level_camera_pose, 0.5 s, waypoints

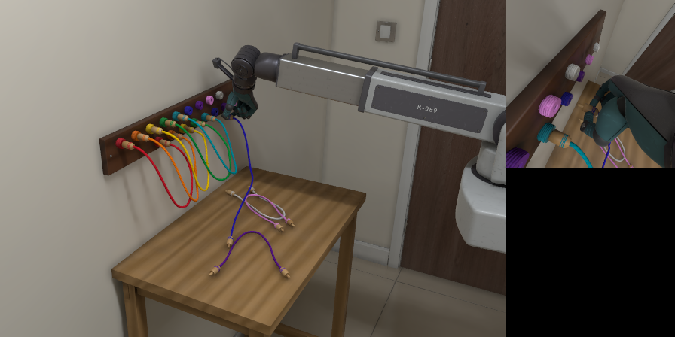R -68 526 1497, -46 89 -3, 44 26 86, 0, tips 18 35 106, 19 59 104, 7 31 68, -8 28 62, -17 31 54. Base. Camera 784, 0 42 91, 100 -1 0
R483632624454589497544526586000t500500500i500500500m500500500r500500500l500500500 B500500500

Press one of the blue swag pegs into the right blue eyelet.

R482631624454589497545526586000t501516489i503485490r500500499l500500502
